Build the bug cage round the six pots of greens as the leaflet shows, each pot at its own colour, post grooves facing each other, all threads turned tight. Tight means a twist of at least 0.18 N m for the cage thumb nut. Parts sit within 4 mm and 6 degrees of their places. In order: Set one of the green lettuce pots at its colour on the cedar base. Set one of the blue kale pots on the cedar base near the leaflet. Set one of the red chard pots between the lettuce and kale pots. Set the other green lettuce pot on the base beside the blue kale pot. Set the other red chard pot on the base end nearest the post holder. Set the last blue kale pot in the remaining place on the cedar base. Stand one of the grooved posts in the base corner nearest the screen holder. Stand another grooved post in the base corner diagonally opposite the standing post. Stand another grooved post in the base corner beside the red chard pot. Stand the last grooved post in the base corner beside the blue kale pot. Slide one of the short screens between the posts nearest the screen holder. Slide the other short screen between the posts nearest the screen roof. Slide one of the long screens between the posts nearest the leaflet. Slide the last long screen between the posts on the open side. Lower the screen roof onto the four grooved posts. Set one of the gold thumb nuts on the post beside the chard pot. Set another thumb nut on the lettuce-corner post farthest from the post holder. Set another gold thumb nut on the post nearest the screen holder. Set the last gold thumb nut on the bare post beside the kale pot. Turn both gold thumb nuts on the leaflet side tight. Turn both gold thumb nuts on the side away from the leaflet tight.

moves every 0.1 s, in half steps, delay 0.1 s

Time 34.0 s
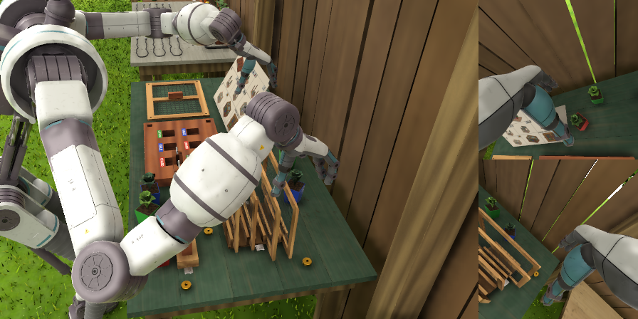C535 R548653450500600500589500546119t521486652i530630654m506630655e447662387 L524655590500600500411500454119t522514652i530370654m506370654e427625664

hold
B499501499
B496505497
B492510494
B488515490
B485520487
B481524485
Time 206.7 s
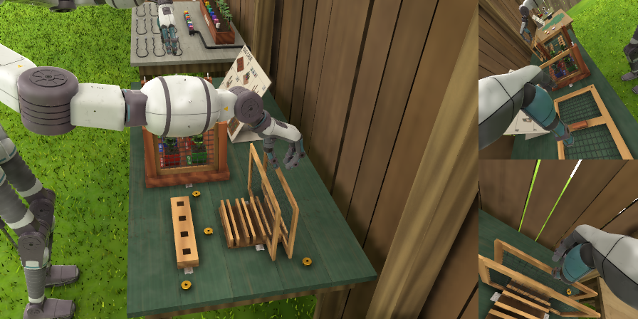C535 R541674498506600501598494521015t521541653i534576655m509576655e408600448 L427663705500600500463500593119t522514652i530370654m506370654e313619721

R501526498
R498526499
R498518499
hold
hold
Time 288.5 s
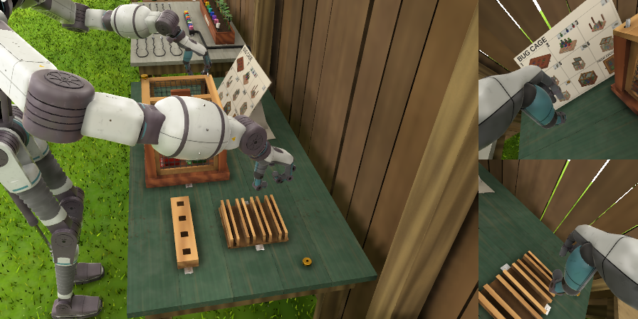C535 R537692491500600499590501544023t524528633i525589635m509555593e421594430 L462688689500600500402501480034t521469653i534415655m509415655e326640719

R554554420498548499500e520524527
R552556419498548499500e524530532
R554552420500548497500e526532539
R553550417498548499500
R551552421498548499500
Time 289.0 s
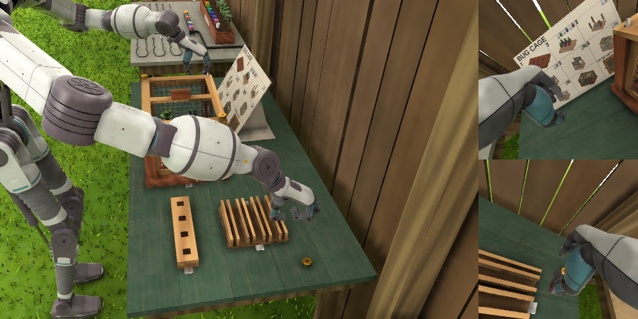C535 R552706469499600500600501501023t524528633i525589635m509555593e427600438 L462688689500600500402501480034t521469653i534415655m509415655e326640719

R543548435498540499500
R534536450498530499500
R520518473497518498500
hold
hold
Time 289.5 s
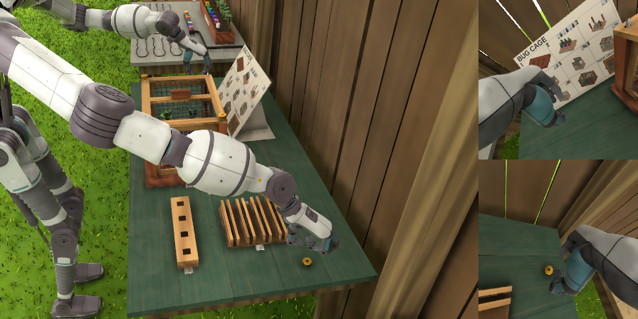C535 R562715454500600501595501469023t524528633i525589635m509555593e433610450 L462688689500600500402500480034t521469653i534415655m509415655e326640719

hold
hold
hold
R502502501
hold
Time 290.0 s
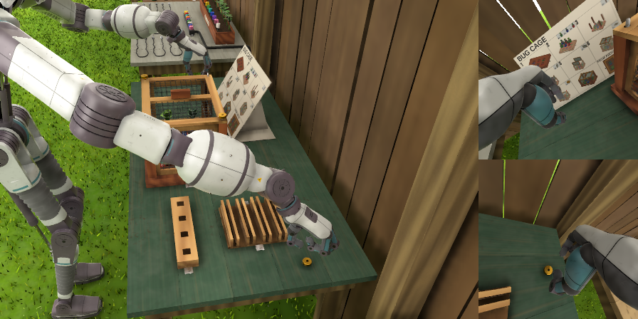C535 R562716454500600500595500469023t524528633i525589635m509555593e433610451 L462688689500600500402500480034t521469653i534415655m509415655e326640719

hold
R500500500
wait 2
R500520503
R502538504
R500552503
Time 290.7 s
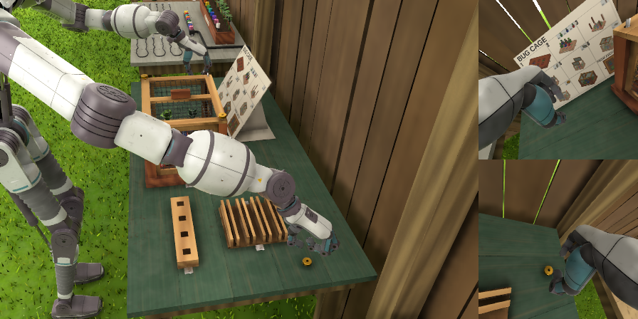C535 R562717454500600500595500469023t524528633i525589635m509555593e434611452 L462688689501600500402501480034t521469653i534415655m509415655e326640719

R502550501500500500500
R500540500
R500530500
R501522498
R499522502
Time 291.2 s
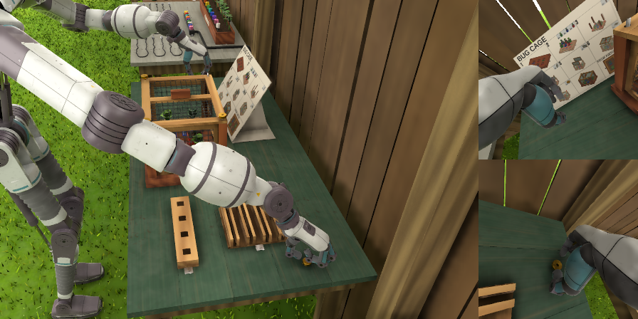C535 R562728454500600500595500469023t524528633i525589635m509555593e435620460 L462688689500600500402500480034t521469653i534415655m509415655e326640719

R500514500
hold
hold
Rt500502500i500498500
Rt500505500i500495500
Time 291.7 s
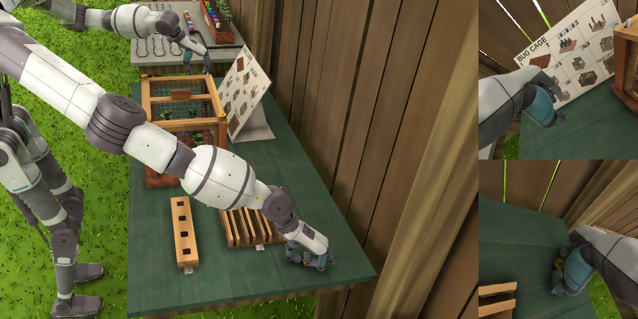C535 R562732454500600500595500469023t524528633i525589635m509555593e436622463 L462688689500600500402501480034t521469653i534415655m509415655e326640719

hold
Ri501495500
Ri501495500
Rt500501500i501495500
Rt500502500i500495500
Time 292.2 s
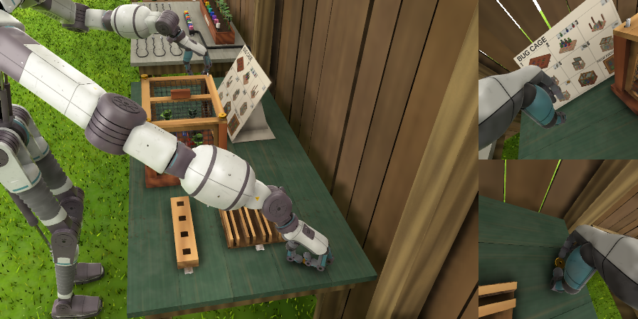C535 R562732455500600500595500469014t524533634i526581635m509555593e436623463 L462688689500600500402500480034t521469653i534415655m509415655e326640719

Rt500503500i500495500
Rt500499500i500499500
Rt500501499i500499499m500500499
Rt500503498i500498498m500499496
hold
Rt500503499i500496499m500500496
Ri501496499m500500496
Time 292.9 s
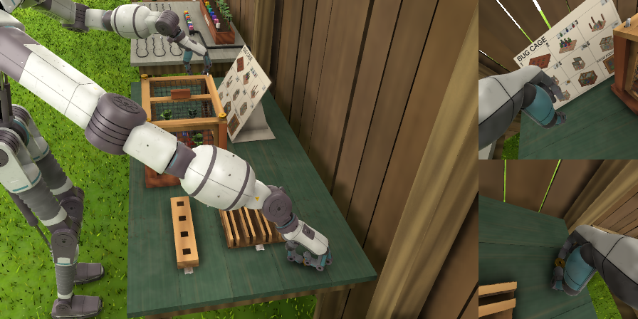C535 R562732455500600500595500469010t524535633i526578635m509554589e436623463 L462688689500600500402500480034t521469653i534415655m509415655e326640719

Rm500500496
Rm500500496
hold
R500498500m500501497
R498498499
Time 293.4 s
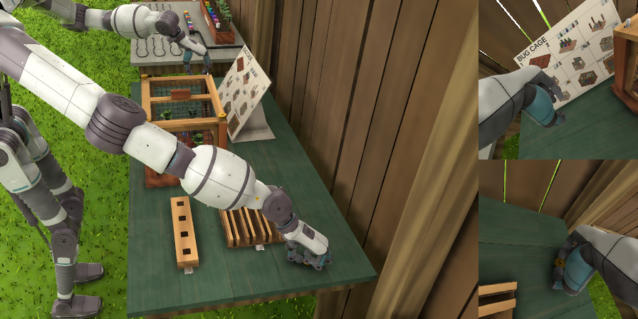C535 R562732455500600500595500469010t524535633i527578635m509554584e436623463 L462688689500600500402501480034t521469653i534415655m509415655e326640719

R500498497
hold
hold
hold
R500492500e504486495
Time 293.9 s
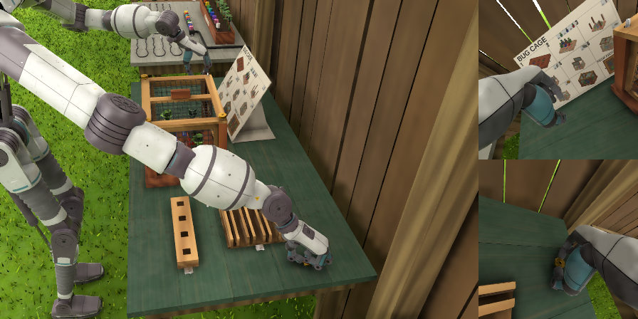C535 R562731454500600500595500469011t524535633i527578635m509555582e436622463 L462688689500600500402500480034t521469653i534415655m509415655e326640719

R499484502
R497470508
R489464519
R482450541
R471442563
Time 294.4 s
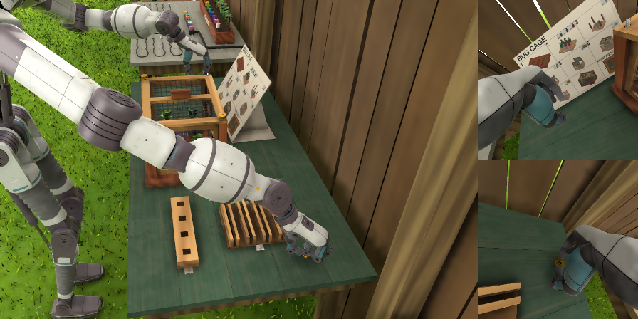C535 R561724457500600500595500469011t524535633i527578635m509555582e435616457 L462688689500600500402500480034t521469653i534415655m509415655e326640719

R464442580500500503500
R459446586e490456463
R459450589e493460472
R461450588e494468481
R462450589e497474488
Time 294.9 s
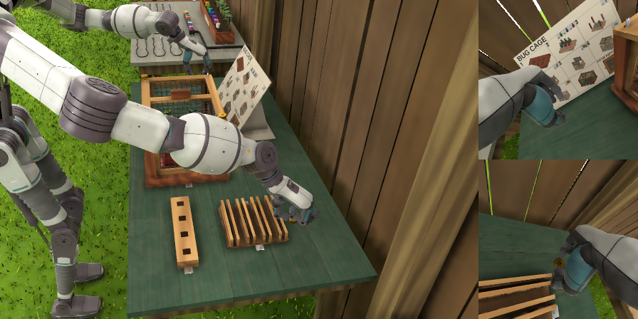C535 R551710479501600500595499468011t524535633i527578635m509555582e431603444 L462688689500600500402500480034t521469653i534415655m509415655e326640719

R462448589e500476493
R459452589e504478498
R461448588e506478502
R462448589e510480507
R461450590e513482512
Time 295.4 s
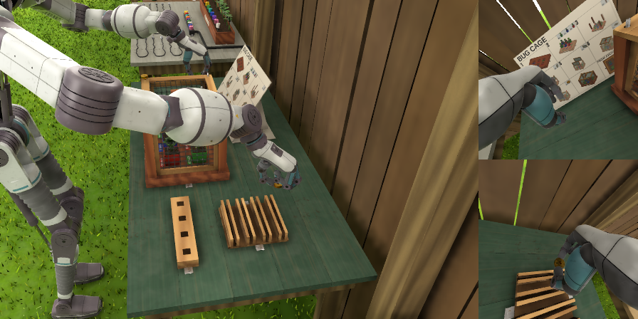C535 R540695502501600500595499468011t524535633i527578635m509555582e431596442 L462688689501600500402501480034t521469653i534415655m509415655e326640719

R461452590e515484516
R462448589e517484520
R461448588e519484524
R461452588499498504500e522484528
R462450589e524484532
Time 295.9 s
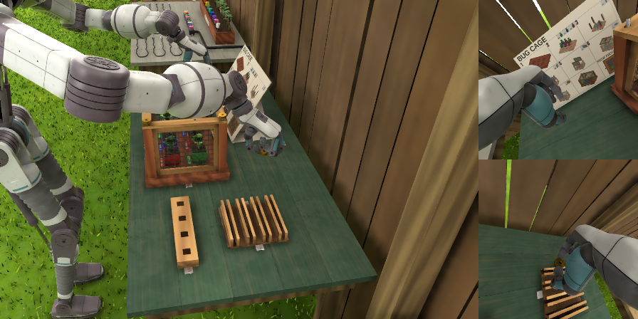C535 R529682526501600500595499468011t524535633i527578635m509555582e435592446 L462688689500600500402500480034t521469653i534415655m509415655e326640719

R462448589e524484535
R461450590499498502500e526484539
R462452589499496502500e525482541
R460460592499492502500e524486542
R459466594500488500500e524488545
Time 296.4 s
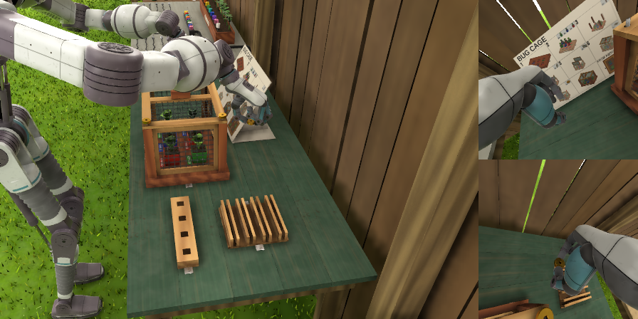C535 R519668550500600500596500471011t524535633i527578635m509555582e441587455 L462688689500600500402500480034t521469653i534415655m509415655e326640719

R457478595502486501500e525492548
R457484595500484503500e525496551
R456488597499484502500e524498555
R456490597500484500500e523500559
R458490598500484500500e522500561
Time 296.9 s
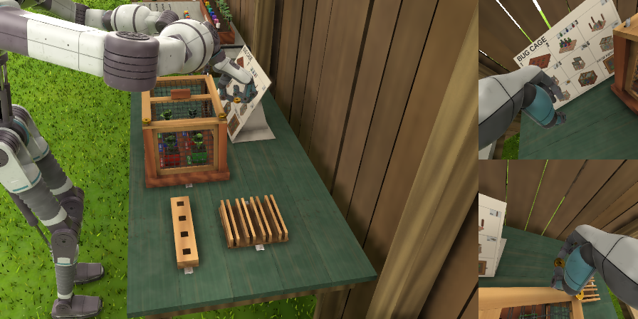C535 R507663576500600500599500484011t524535633i527578635m509555582e448586469 L462688689500600500402500480034t521469653i534415655m509415655e326640719

R458490598500484500500e521500565
R456492597502484501500e520500567
R456492597502484501500e516500569
R456494597500484500500e514502572
R455494598501484498500e513502574
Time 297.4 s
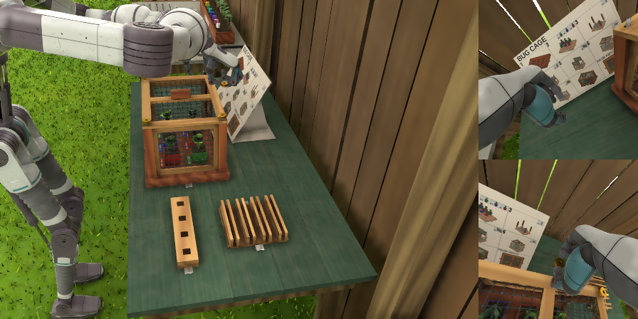C535 R495661603499600500600501499011t524535633i527578635m509555582e453586487 L462688689500600500402500480034t521469653i534415655m509415655e326640719

R455500598502484501500e512504575
R456498597502484501500e509504579
R458494598500484500500e506502579
R457496595500484500500e502502578
R464498580503486500500e499504566
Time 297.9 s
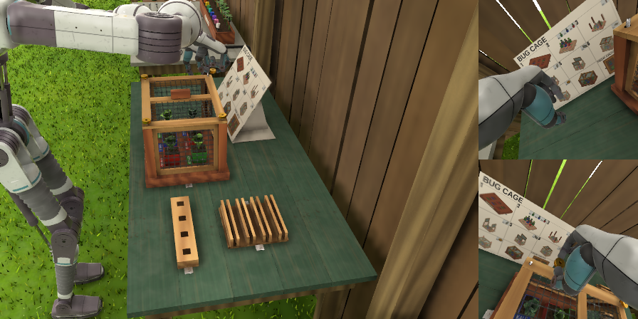C535 R483660630499600499599501514011t524535633i527578635m509555582e456586509 L462688689500600500402500480034t521469653i534415655m509415655e326640719

R472496561503490500500e499502549
R485500531
hold
R501496498
hold
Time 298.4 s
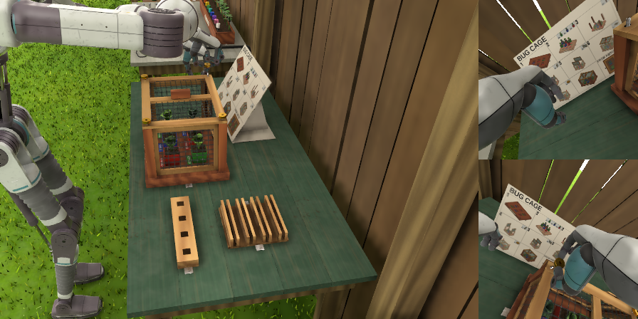C535 R478660641499600500598501520011t524535633i527578635m509555582e456587520 L462688689500600500402501480034t521469653i534415655m509415655e326640719

R500504500
R500518503504500495500
R502530504506500492500
R502530501505500494500
R503518500
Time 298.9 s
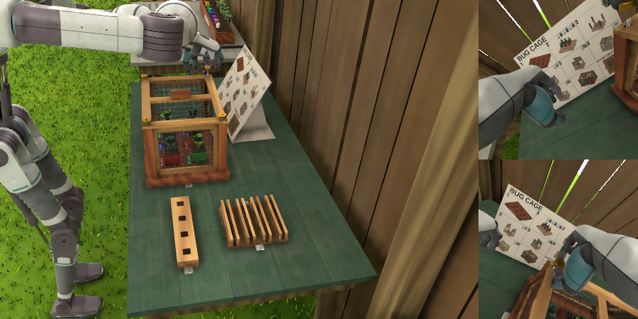C535 R478664641503600503598497520011t524535633i527578635m509555582e456589519 L462688689500600500402500480034t521469653i534415655m509415655e326640719

R501514498501500498500
R500514500
R500514500
R500512500
R500508500
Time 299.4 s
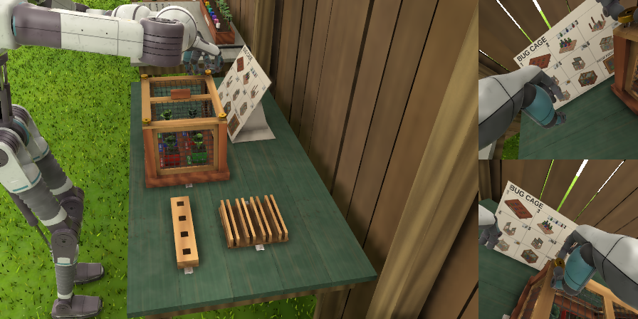C535 R478668641504600504598496520011t524535633i527578635m509555582e455592519 L462688689500600500402501480034t521469653i534415655m509415655e326640719

hold
hold
hold
Rt501502500m500500499
Rt500501500i500499500m500500499
Rt500499500i500501500m500500501
